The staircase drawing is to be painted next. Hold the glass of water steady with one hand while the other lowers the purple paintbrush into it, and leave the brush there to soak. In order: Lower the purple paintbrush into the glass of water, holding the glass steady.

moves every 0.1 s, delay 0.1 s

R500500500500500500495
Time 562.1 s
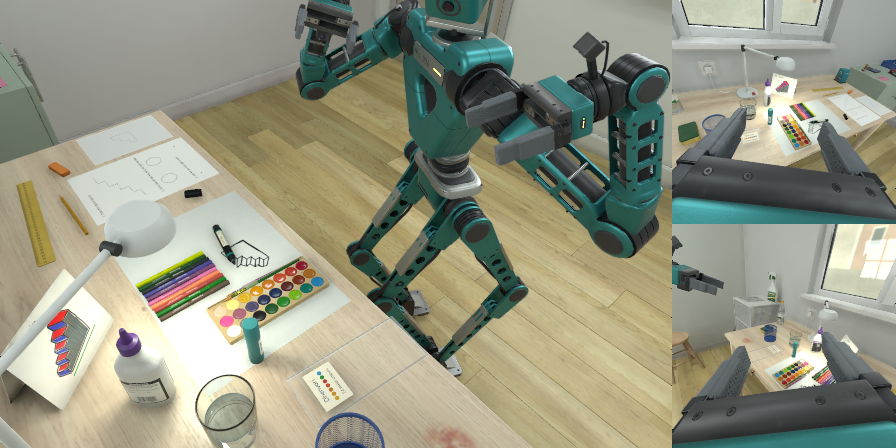C543 R495591485495507400404472503094e484653569 L550589396406529483484506598094e626642406

R499503498501502499500 L495503497500499499500
R499507494502504497487 L488507492501498498500
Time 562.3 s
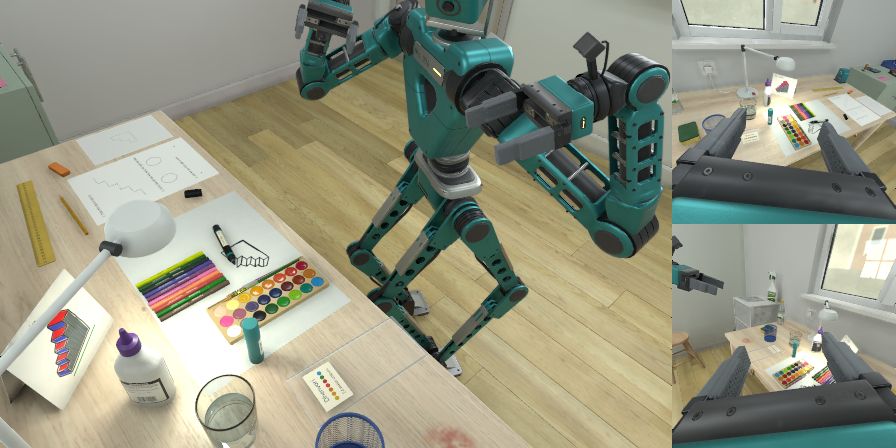C543 R494591485494507400404472503094e484653569 L550589395406529483484506598094e626642406

R498510490504506496500 L481512487502497496500
R497513488505509495490 L475517482503496495500
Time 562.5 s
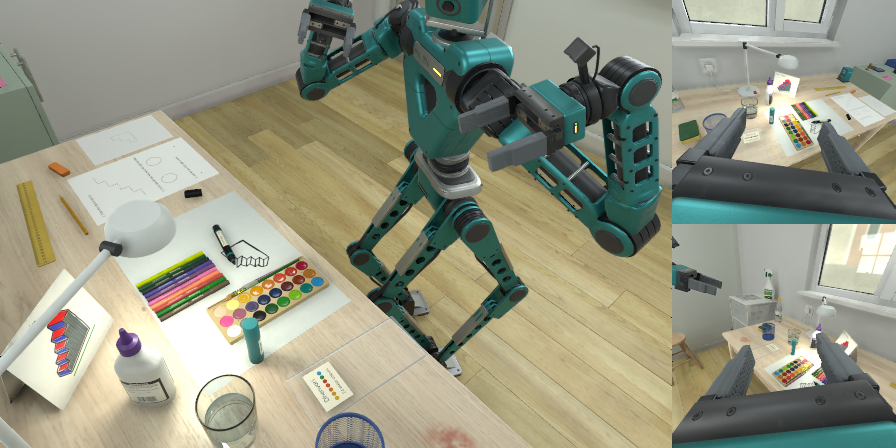C543 R494593483491509401403475506081e483654568 L546591393407531481482505598094e626642406

R496517485506511493500 L469520478503495495500e498489493
R496522482507512492489 L466522476503495494500
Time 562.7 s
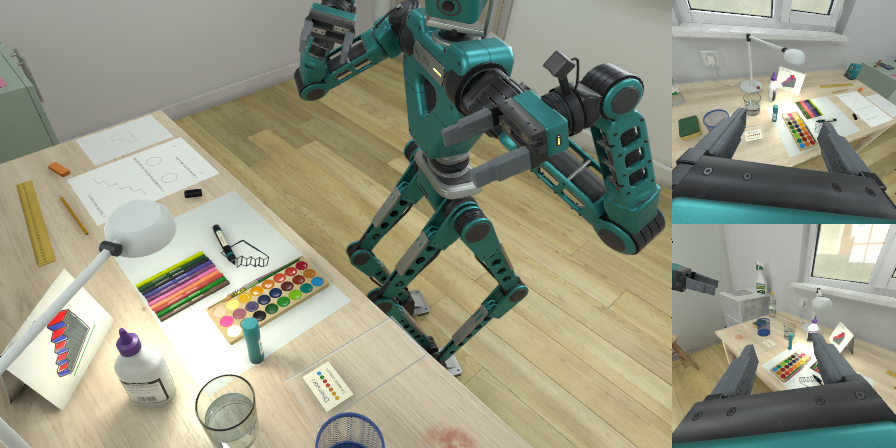C543 R493596481484514402403478513071e483653566 L540595389409536479479504598094e627640405

R496525481508513492500 L465525475503495493500
R496526481508514492489 L465526476503494493500
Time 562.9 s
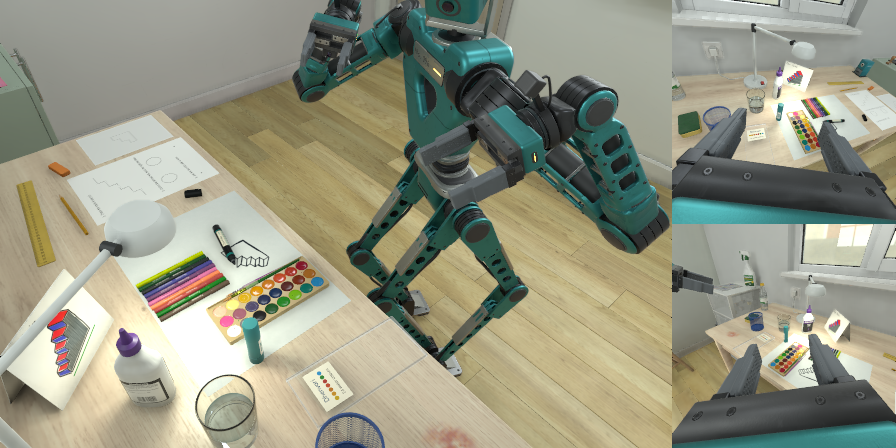C543 R492602476476521405404484521061e482652562 L532600383412541477476503597094e626637403

R496527480508514492500 L464526476503494494500e489481484
R496529479508513492490 L464527475503494494500e485482482
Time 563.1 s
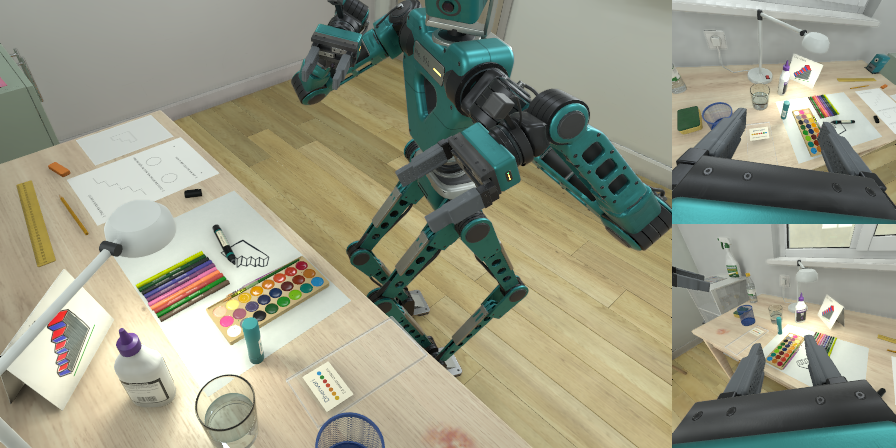C543 R491607472467528410406488531052e482651557 L524606378415546474471502596094e625632400

R497531478508513491500e502496478 L465528475503494494500e483481482
R497532477508514491491e497488483 L466528476504495494500e480481482
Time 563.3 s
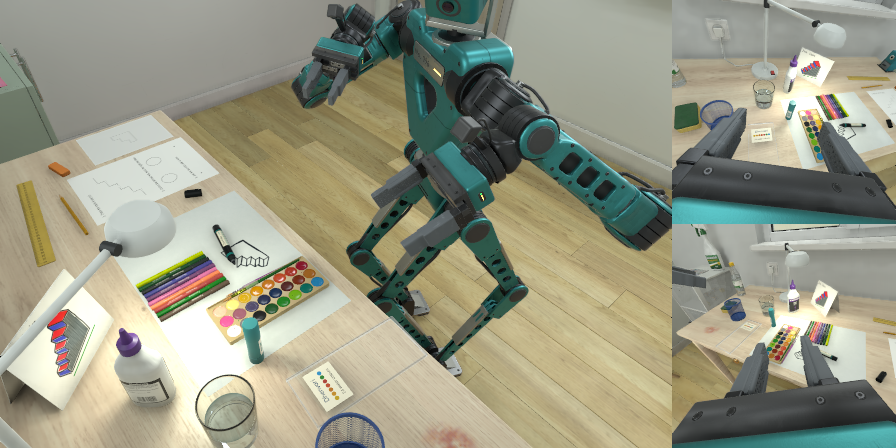C543 R491614467461536415408492539043e483651552 L516613373419551472467501595094e622628396

R497535476508514492500e493481487 L466528476503495494500e477481483
R497538476508513492493e492478488 L466529476503495494500e475482483
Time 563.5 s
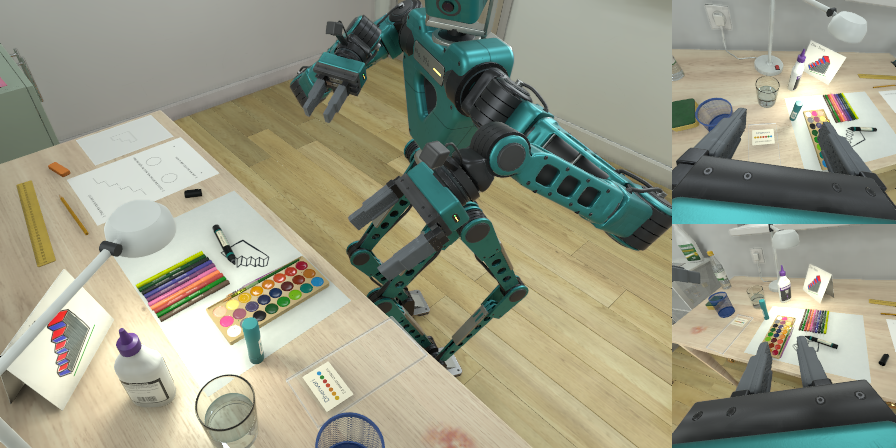C543 R490622462454544423413496549034e482648548 L508619368422556470464500593094e617624392

R497539475507512491500e493477486 L467530477503495494500
R497541474507512492496e496477482 L467530477503495495500
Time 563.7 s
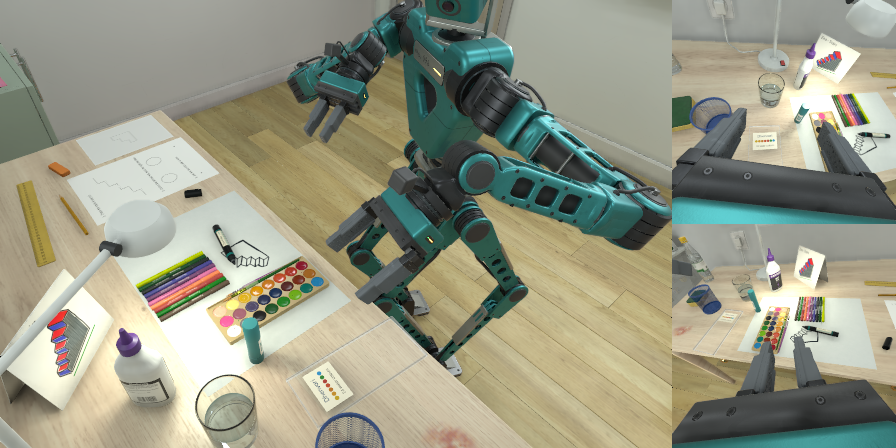C543 R489630456450551430418498557027e481644545 L501625363426560469461500592094e612619388

R497542475507512492500e498478480 L467530477503495495500
R498542475506511493500e501479478 L468531477502495495500
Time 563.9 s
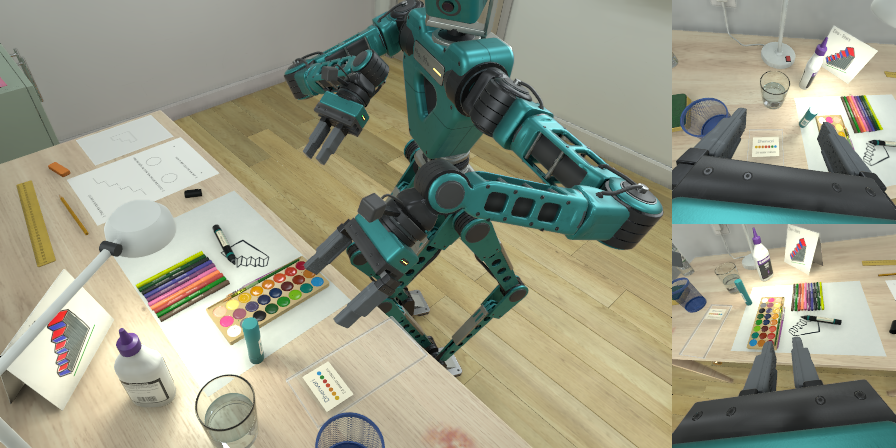C543 R488640450447558438424499565023e480639541 L493632358430564468458499591094e605616385

R498542475505509494500e503480478 L468531478502495495500
R499542475505508494497e505480477 L468531478503495495500
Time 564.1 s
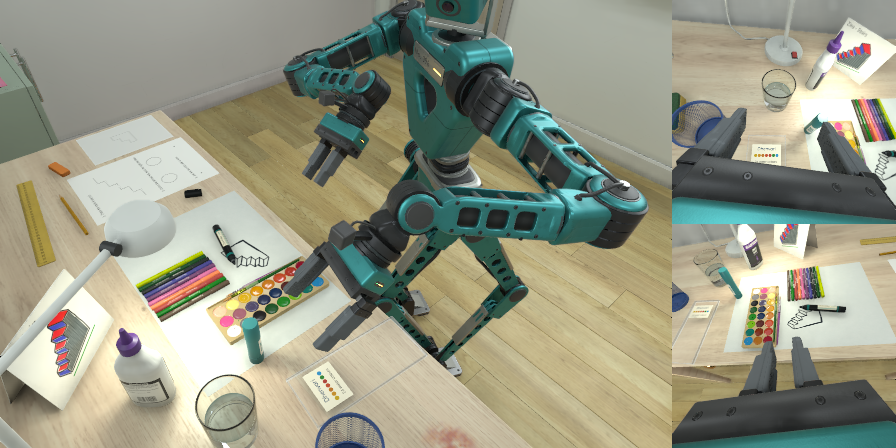C543 R488649445445563445430500571023e480634536 L486640353434567466454500589094e597613382

R499540477504507494500e509490477 L470530480503496495500
R499535480503506495500e513504479 L473527482502496496500
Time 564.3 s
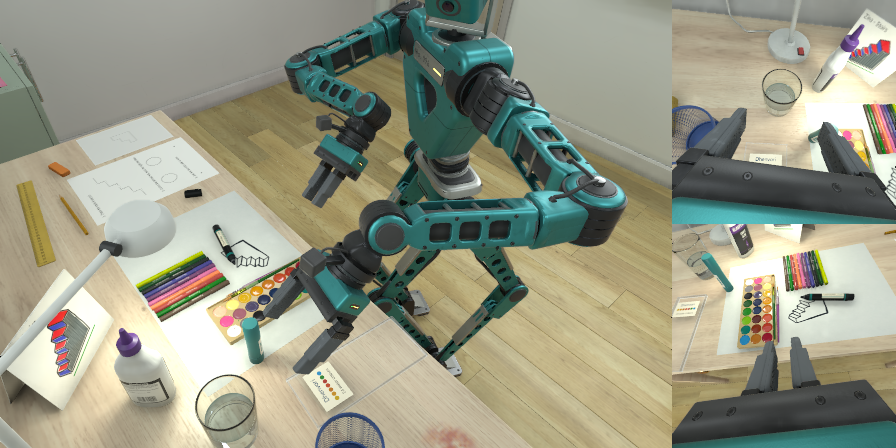C543 R487659439444567452434500575020e481629531 L479647348438571466451500587094e588610380

R500529484503505496500 L478521485501497497500
R501522488502503497500 L483517488501497498500
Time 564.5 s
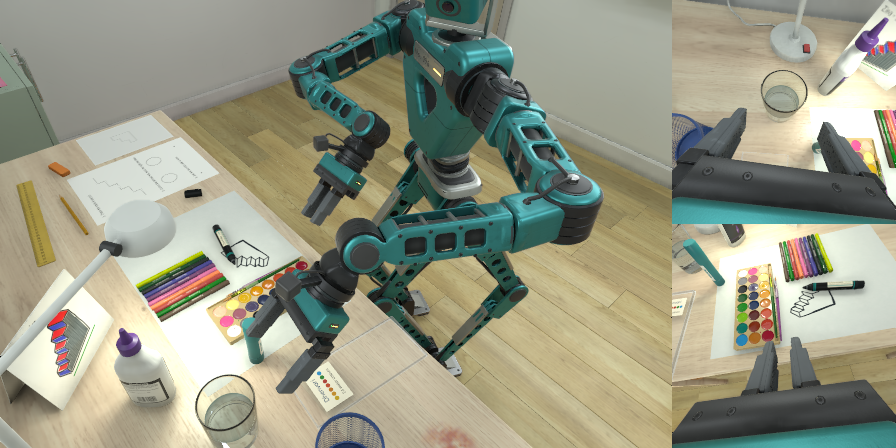C543 R487666435444570456438500578020e484630526 L474653344441573465449500586094e580608380

R501513492 L490510493501498499500
R500505497 L496503498
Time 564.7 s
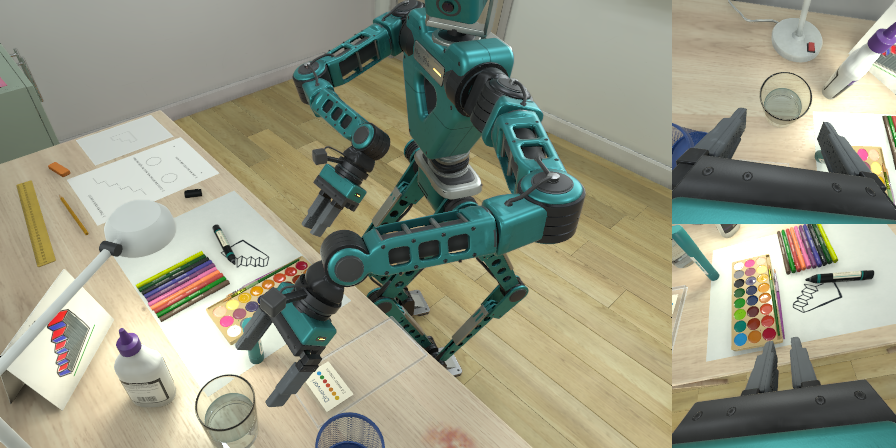C543 R487670433444572458440500580020e486632523 L470656342443574465448500585094e574608380

R501500500500500500500
hold
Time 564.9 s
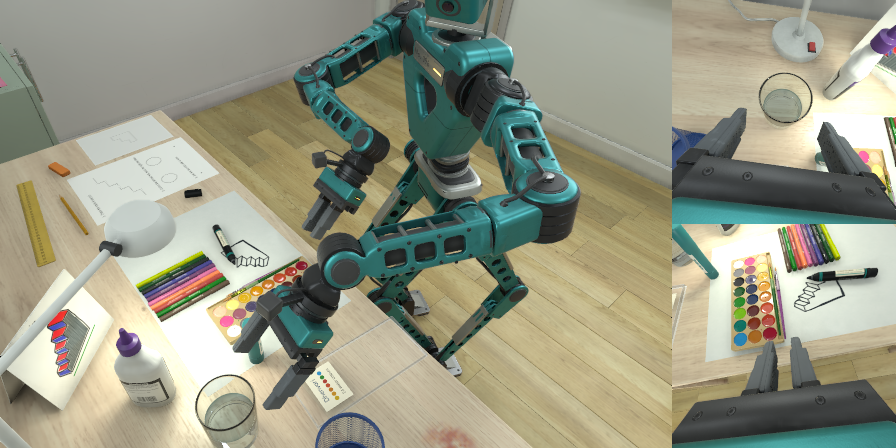C543 R487671432445572458439500580020e487633523 L470656342443574465447500585094e572608380

R500500500
R499504499 L498504499
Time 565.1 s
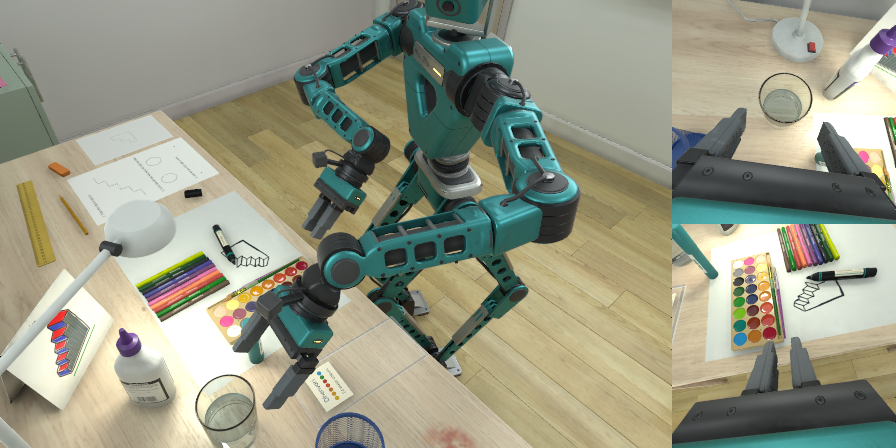C543 R487671432444572458440500580020e487633522 L470656342443574465447500585094e572608380

R498511497 L496509497
R496518495 L494515495
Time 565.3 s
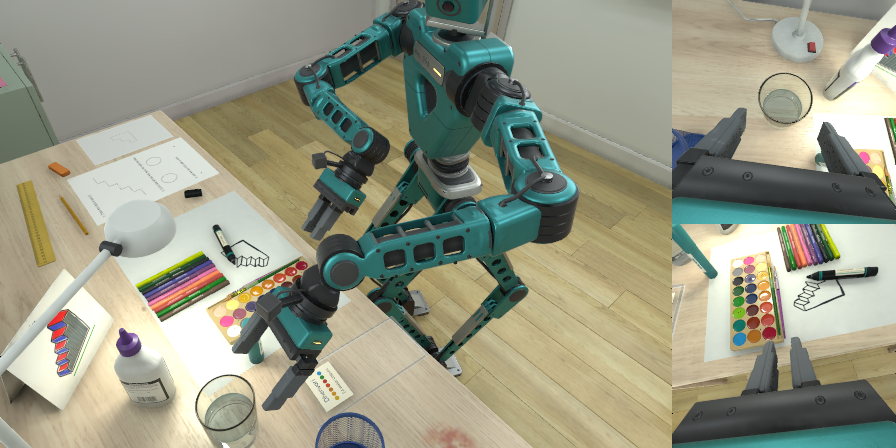C543 R487672432444572458440500580020e487633523 L469657342443574465448500585094e572608380

R495522495 L493519495
R492519494 L492520495
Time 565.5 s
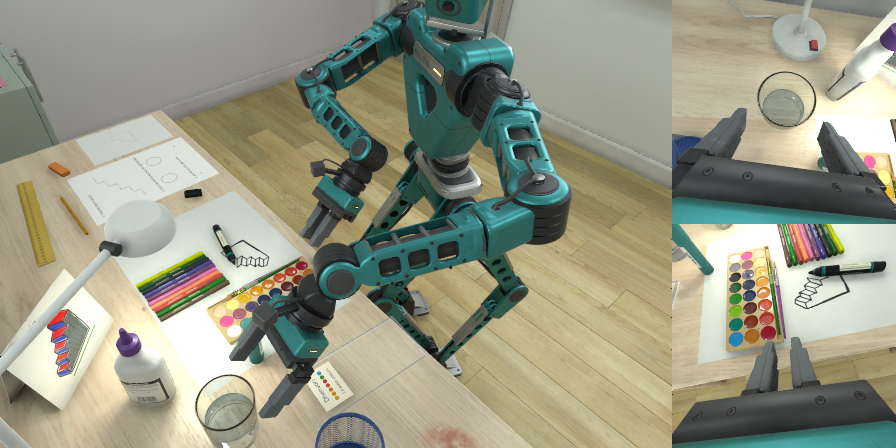C543 R485677431444572458440500580020e488634522 L468661340443574465447500585094e570608380

R489511491 L492518494
R488504490 L492516495
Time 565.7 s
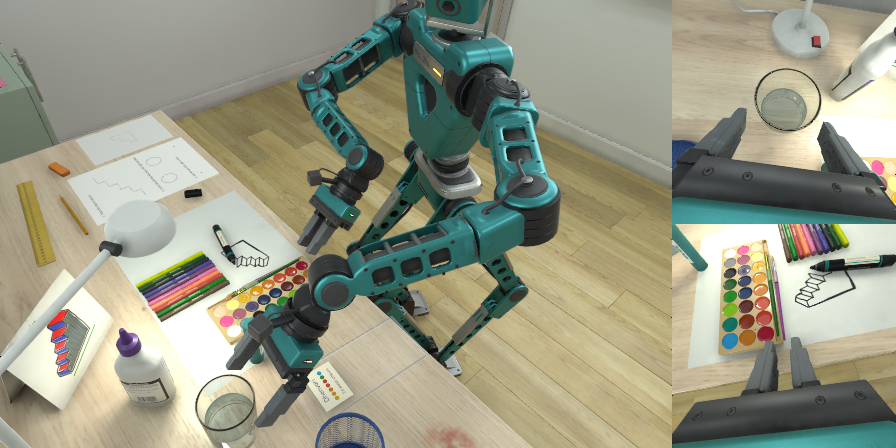C543 R483681429444572458440500580020e489636522 L466665339443574465447500585094e567609380

R489501491 L492514495
R489500491 L493512495
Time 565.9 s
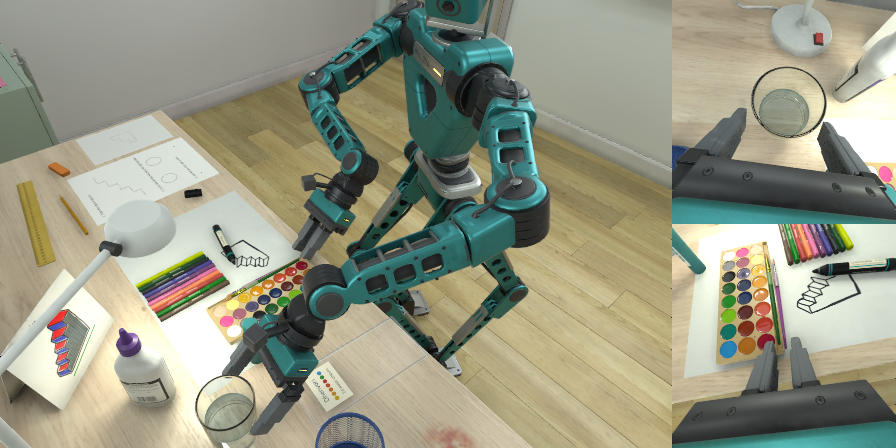C543 R481681427444572458440500580020e490636521 L464669338443574465447500585094e564611381

R488500491 L493510495
R488500492 L493509495
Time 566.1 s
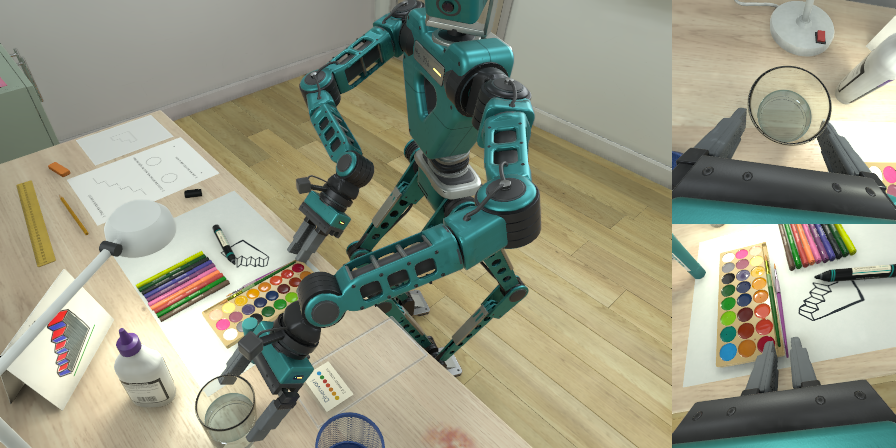C543 R478681425444572458440500580020e490636519 L463672337443574465447500585094e561612381

R490500493500500500493 L493509497
L495506497
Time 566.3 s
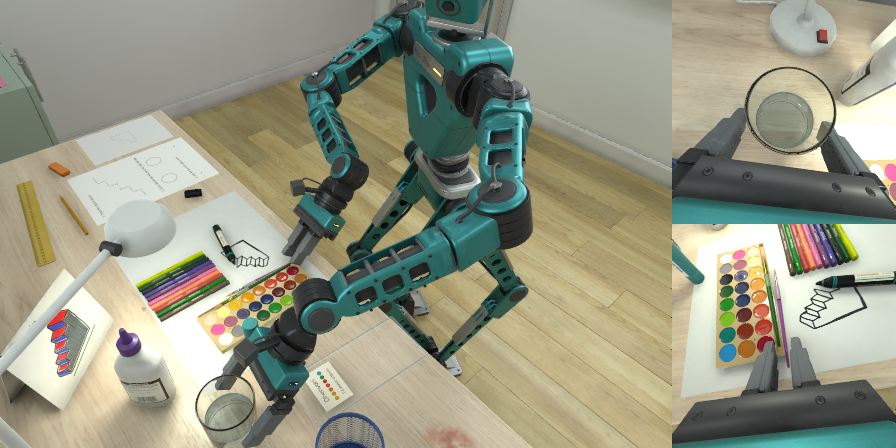C543 R476681423444572458440500580020e491635518 L461674336443574465447500585094e559613382

R501501501 L498502499500500500473
R503502503
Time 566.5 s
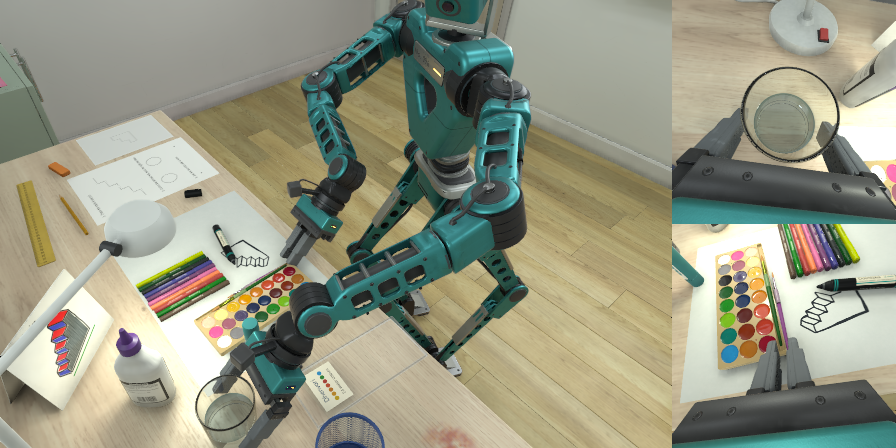C543 R475681423445572458440500580013e491635518 L460675335443574465447500585094e557614383

R502504502
R501504501
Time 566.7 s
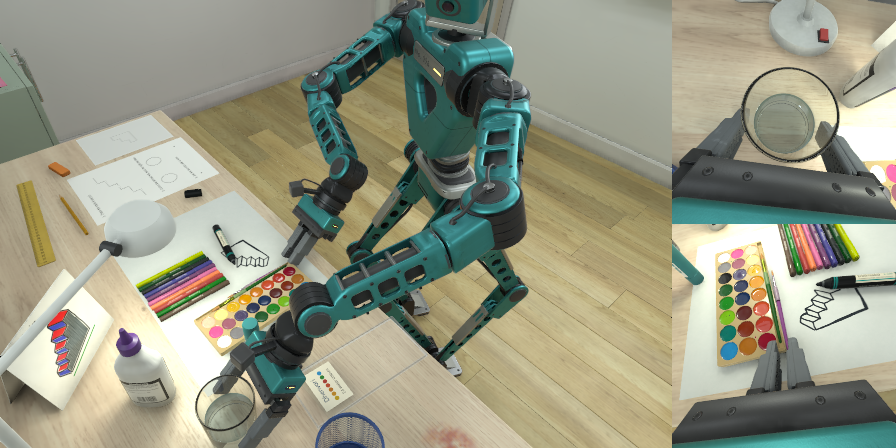C543 R476682423444572458440500580013e491635518 L460675336443574465447500585087e557614383

R500502500
hold
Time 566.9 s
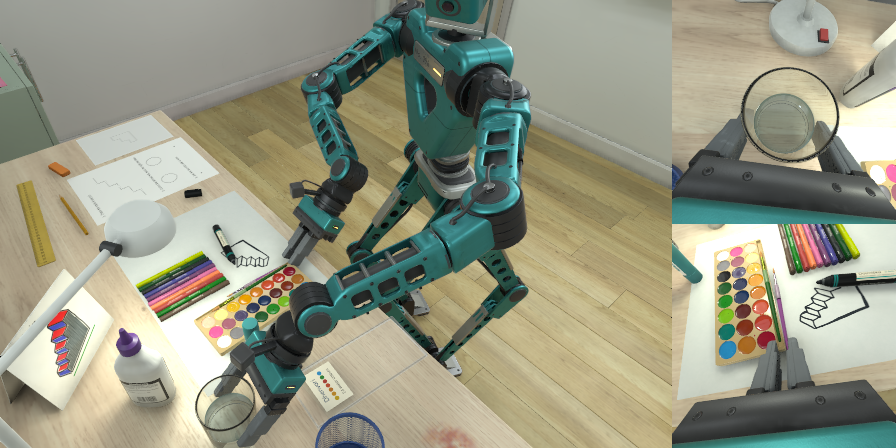C543 R476683423444572458440500580013e491636518 L460675336443574465447500585081e557614382

hold
hold
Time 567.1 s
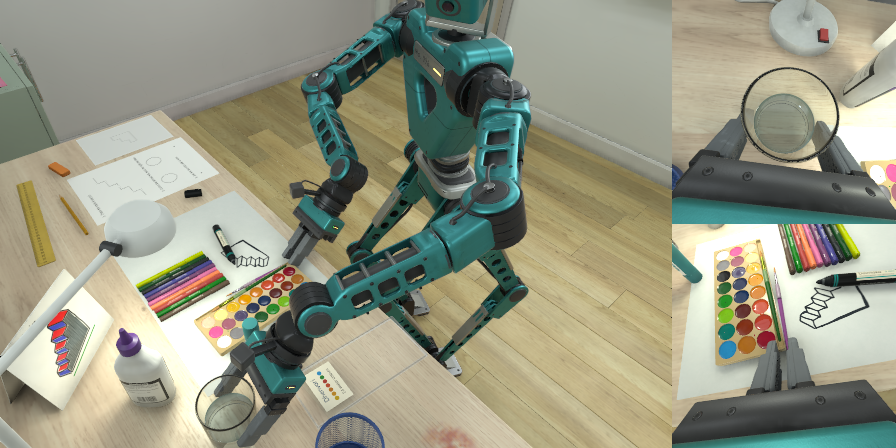C543 R476683423444572458440500580013e491636518 L460675336443574465447500585081e557614382

hold
R500501500
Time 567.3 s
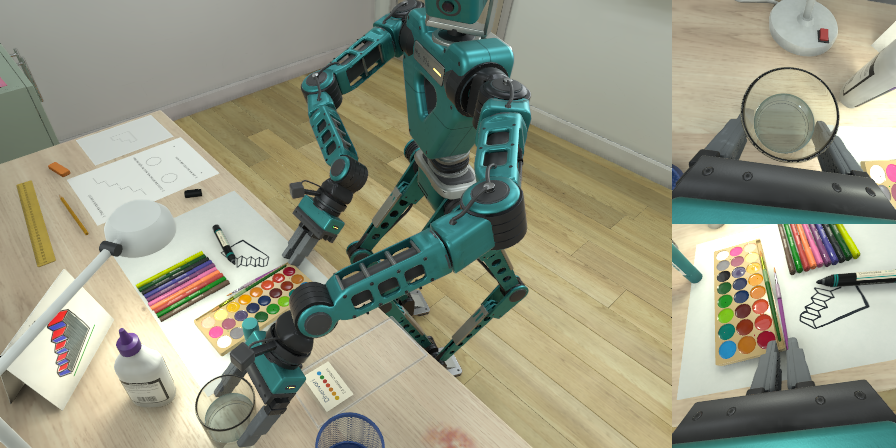C543 R476683423444572458440500580013e491636518 L460675336443574465447500585081e557614382

R500502500
hold
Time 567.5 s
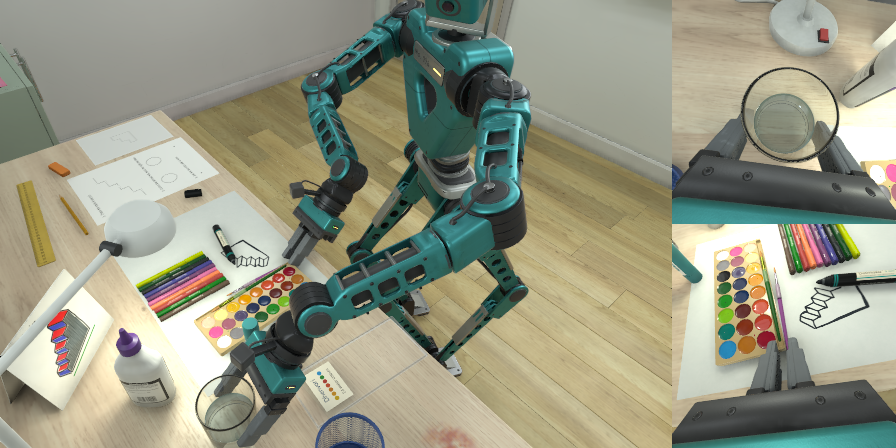C543 R476683423444572458440500580013e491636518 L460675336443574465447500585081e557614382

hold
hold
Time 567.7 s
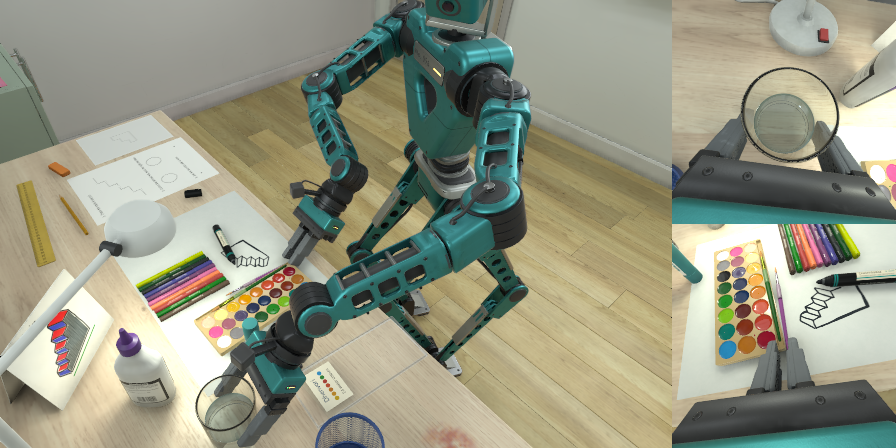C543 R476683423444572458440500580013e491636518 L460675336443574465447500585081e557614382

R499502501
R498501502500500499497
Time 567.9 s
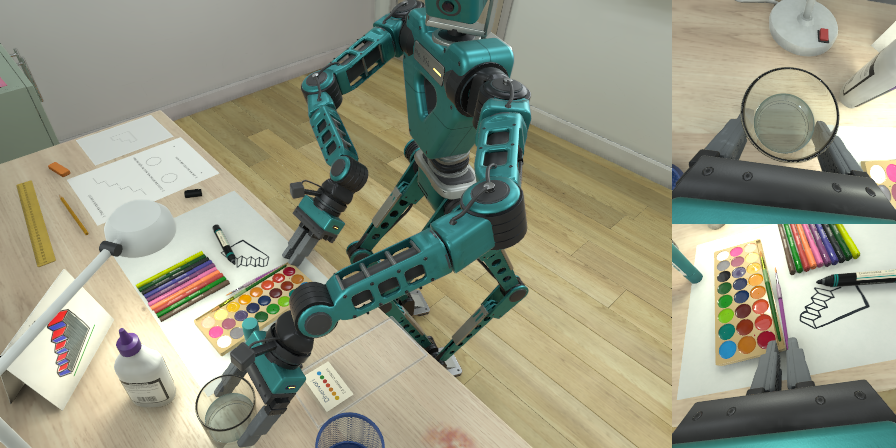C543 R476683423444572458440500580013e491636518 L460675336443574465447500585081e557614382

hold
R499500501501500500497
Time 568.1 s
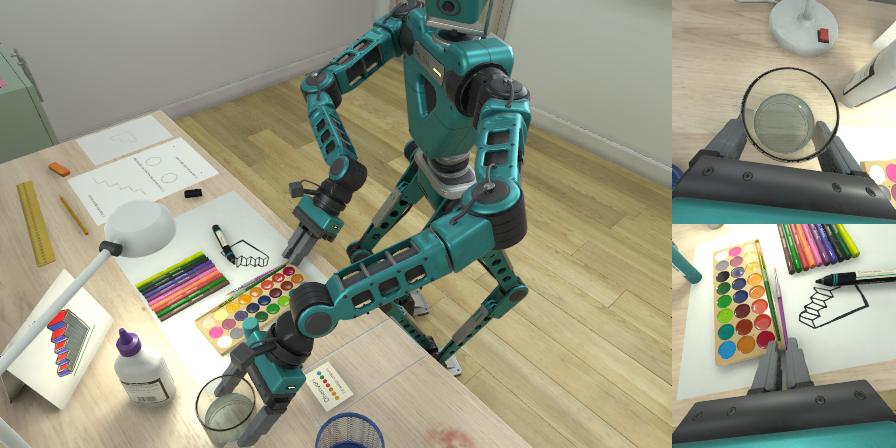C543 R475683424445572458440501580010e491636519 L460675336443574465447500585081e557614382

R500500500501500500497
R500500499500500500500
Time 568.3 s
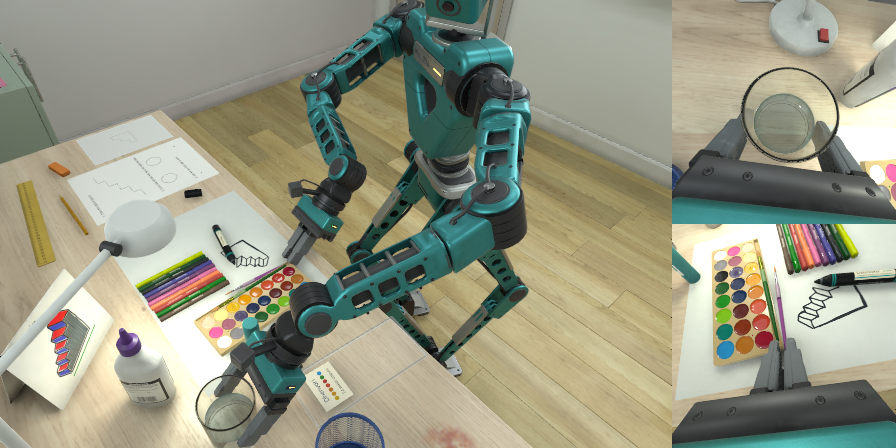C543 R475683424445572458440500580005e491636519 L460675336443574465447500585081e557614382

R500500500500500500497
hold
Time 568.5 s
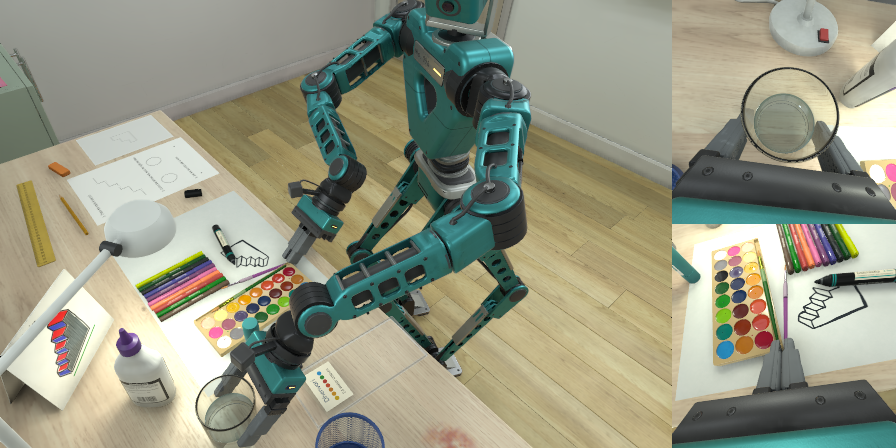C543 R475683424445572458440500580004e491636519 L460675336443574465447500585081e557614382

hold
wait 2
R500492500501498502507 L500494500
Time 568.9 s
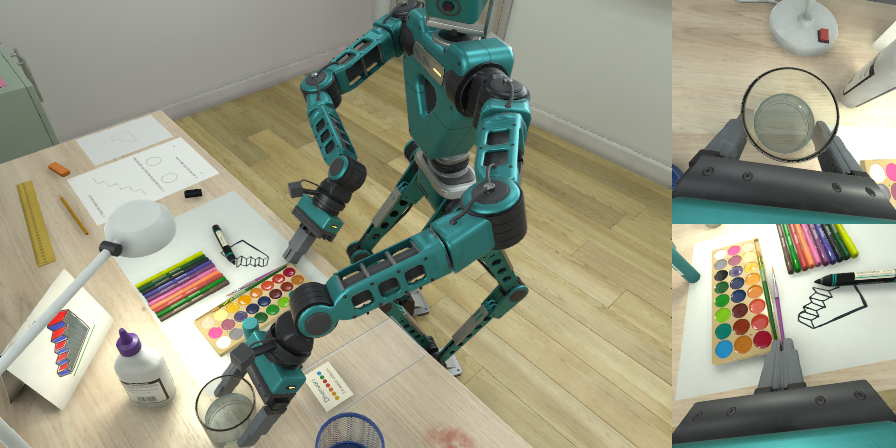C543 R475683424445572458440500580002e491636519 L460675336443574465447500585081e557614382

R500482499502495504500 L501488501
R500475498504491506500 L507483504500501500500
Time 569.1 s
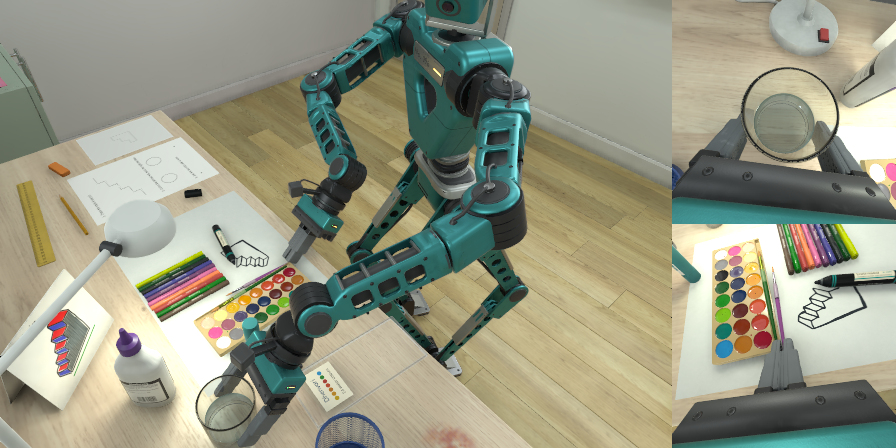C543 R475681424444572458439499579002e491635519 L460674336443575465447500585081e557613382

R500473498505488508500 L516483509500503500500
R501477497506486509500 L525489515500505501500
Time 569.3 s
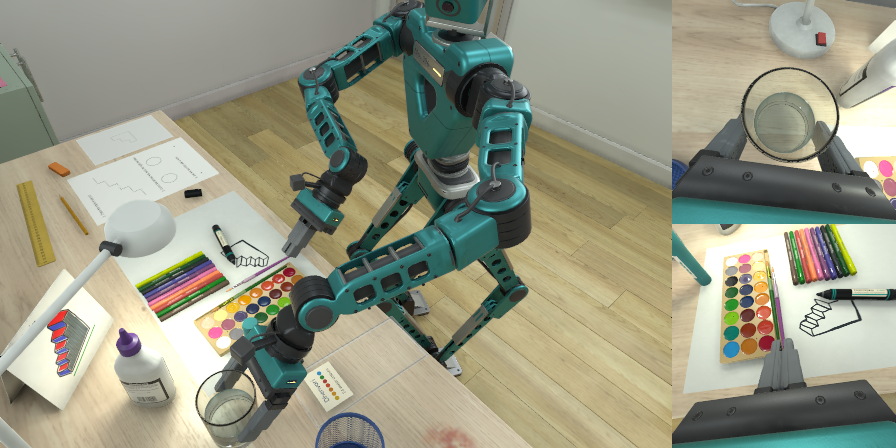C543 R475676424444571457434494575003e489632519 L462671336443575465448500585081e560612382

R500482497507486509500 L530496520500506501500
R500485496508485508500 L532499522500506500500
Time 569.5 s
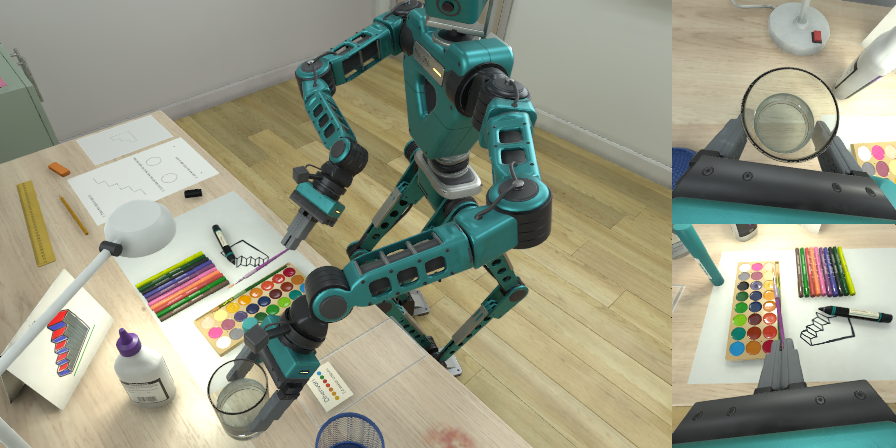C543 R475671423444569454427486567003e488628520 L467668339442574467451500587081e567611380

R501486496507485508500 L531499524500506500500
R501486496507485509500 L530499527500507500500
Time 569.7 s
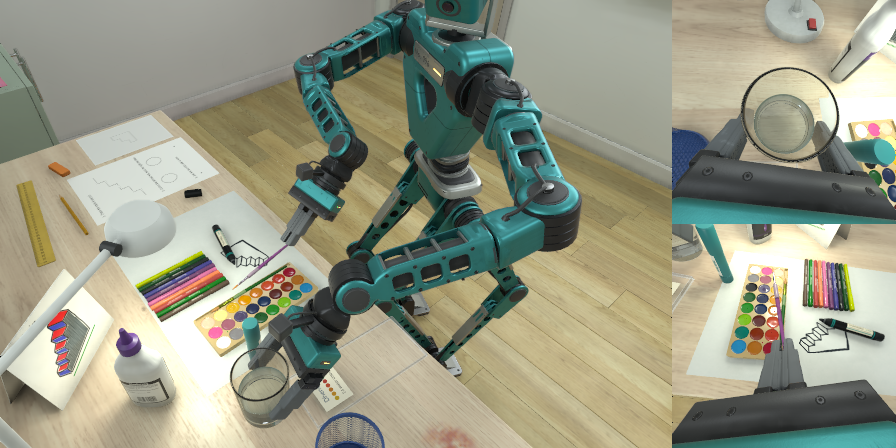C543 R475667422445568452421477557003e487625520 L474668344440574470455500589081e577611380

R501486496507485509500 L528500529500508500500
R501486496507486509500 L525499531500508500500
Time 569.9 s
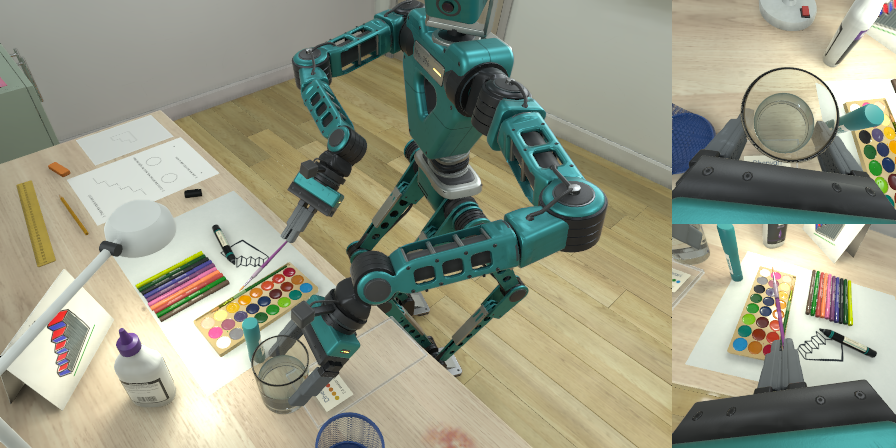C543 R476664421446567449417468546003e486622520 L481668350439574473460500591081e585612380

R501486496507486509500 L523499533500507500500
R501486496507485509500 L521500535500507500500
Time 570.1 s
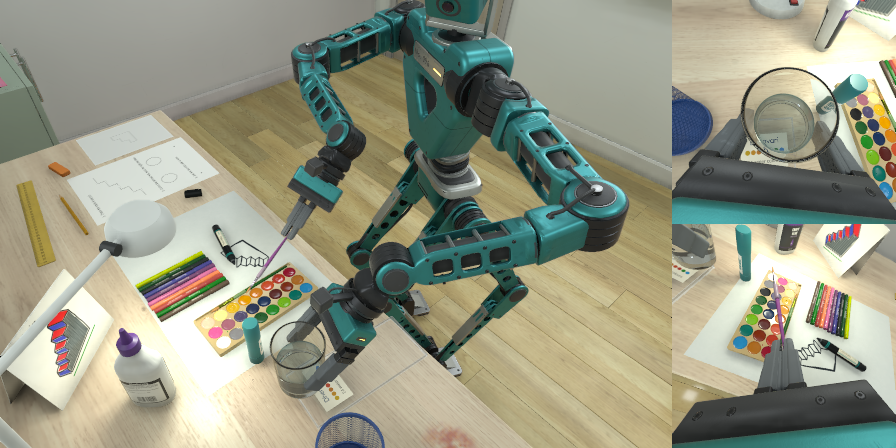C543 R476661420447566447415460534003e485618520 L487668357437574476465500594081e593613381

R500486496506485509500 L519500537501507500500
R500487497506485509500 L515500537500507500500e519504508
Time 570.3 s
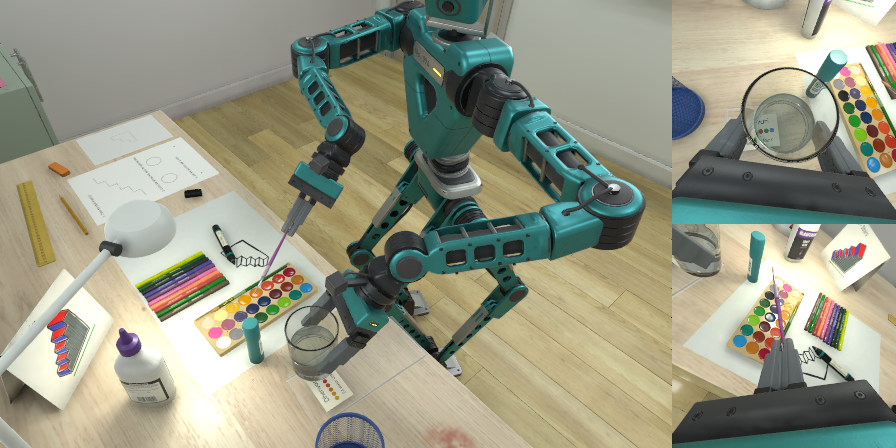C543 R476658419449566445415452522003e485615521 L492668364436574480470500595081e599613383

R501487497506486510500 L511500536500507500500e515505506
R501487496506486510500 L508499535500507500500
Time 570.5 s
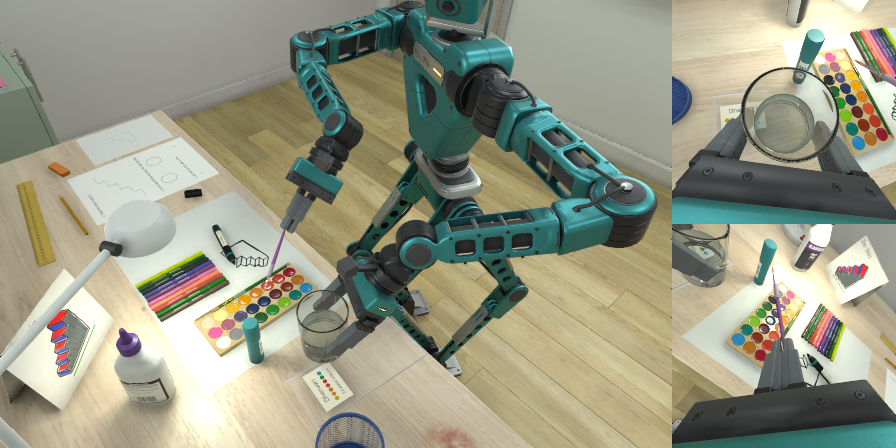C543 R476655418451565442417446510003e484612521 L495668372435574483475500597081e603614384

R501488496506485510500 L507500534500506500500
R500488496506485510500 L505503530501505500500
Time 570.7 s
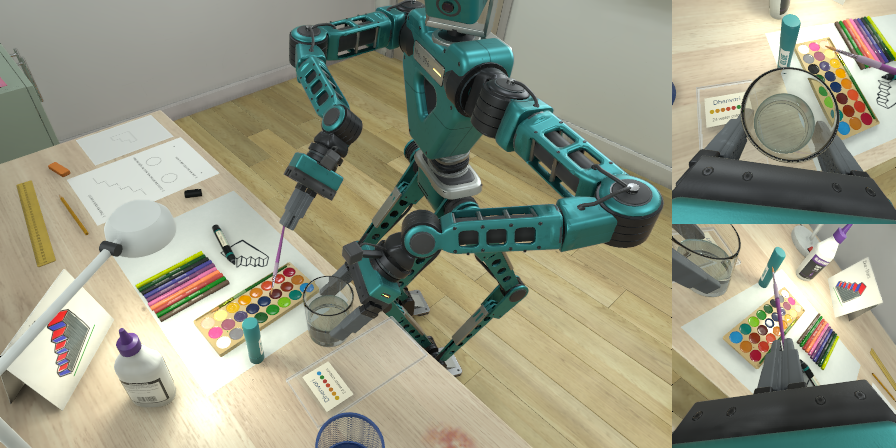C543 R476652417452564440421439498003e484609522 L497668380435574486480501598081e606615385

R501488496506486510500 L503506524501504500500
R501488496506486510500 L502509515500503501500
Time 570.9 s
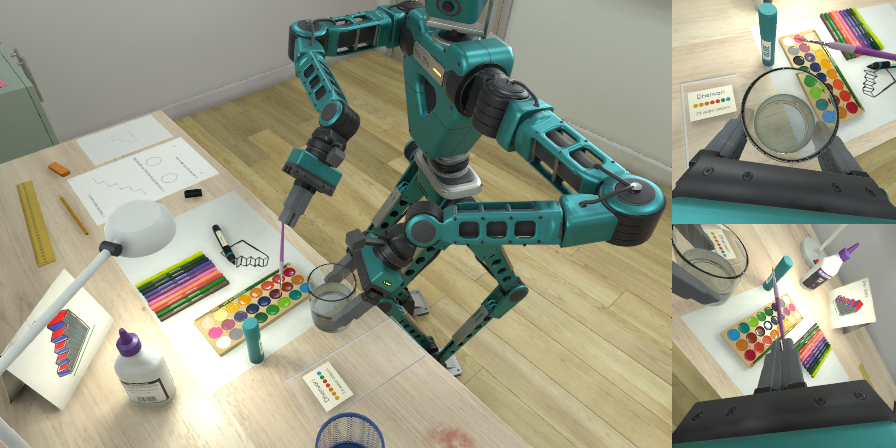C543 R476650417455563437427433486003e484607522 L499669387434575489484500599081e607615386

R501488496506486510500 L501511507
R501489496505486510500 L500511502
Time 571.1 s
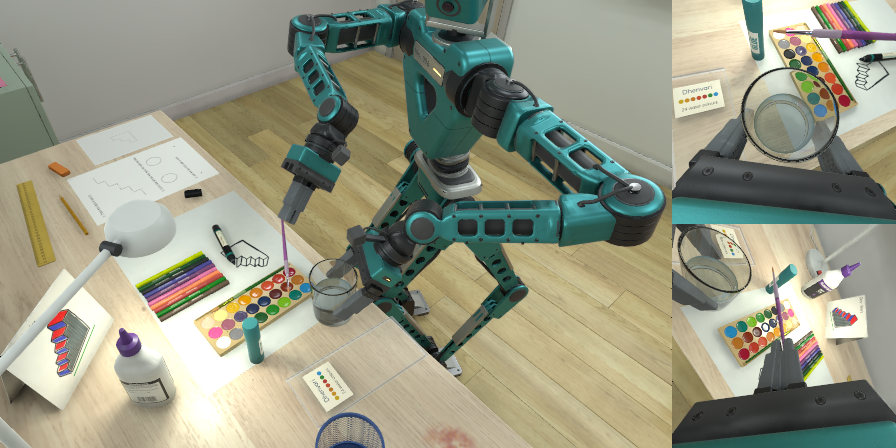C543 R477647416457563435434429475003e484604523 L499671391434574491486500599081e607615386

R501490496505485511500 L500509500
R501489496505485511500 L500504500
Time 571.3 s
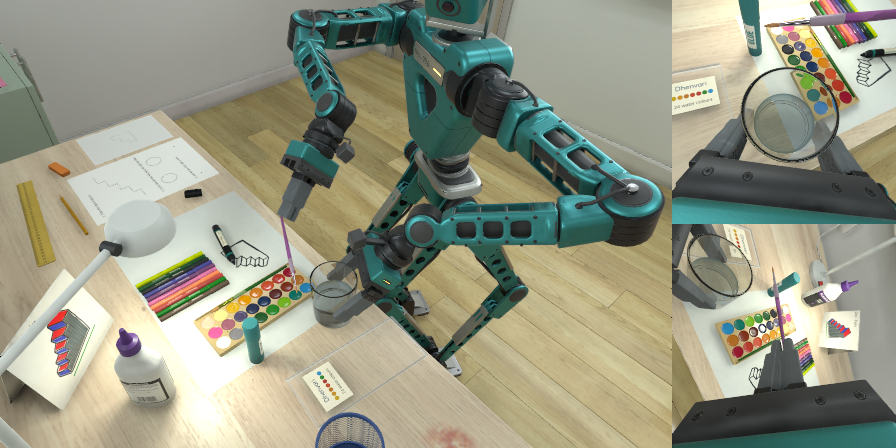C543 R477644415459562433443425465003e484602523 L499673391434574491487500599081e606614385

R501489496505486510500
R501490496505486511500 L501500500
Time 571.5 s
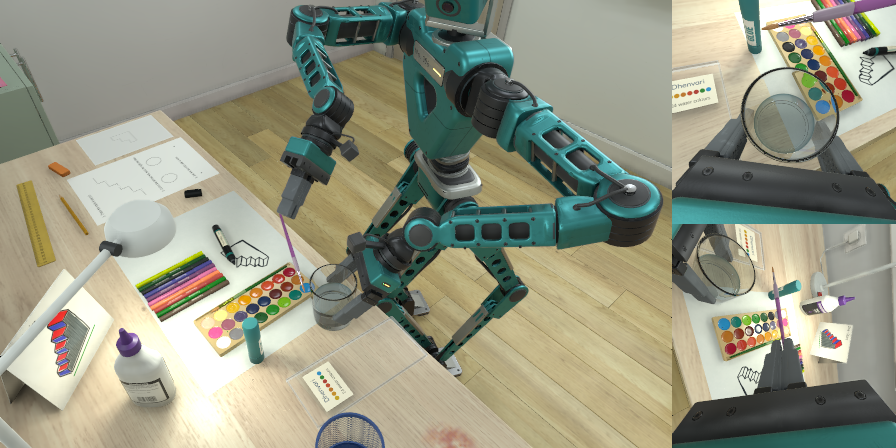C543 R477642414461562431455423456003e484599523 L499675391433574491486500599081e606614385

R501490496505486511500
R501490496504486511500
